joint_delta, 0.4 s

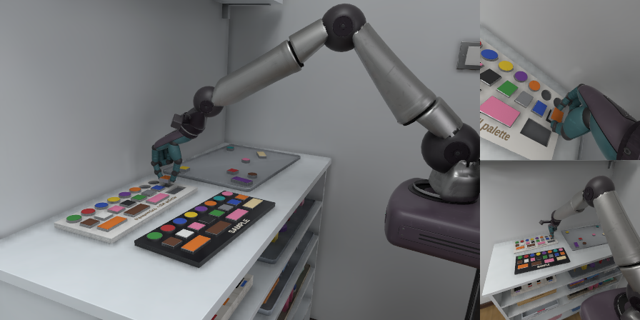R joints -17 47 2 74 -17 23 22, 701 201 40, 0 0 -100, 99 15 0, 12, tips 15 28 124, 15 66 125, 6 45 63, -10 43 56, -22 42 51. Torso joints 574. Base. Camera 36 931 362, 50 -83 -27, -85 -53 5

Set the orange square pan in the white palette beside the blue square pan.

R501510501501499488497488t500509498i501491498m500500500r500500500l500500500 B500500500
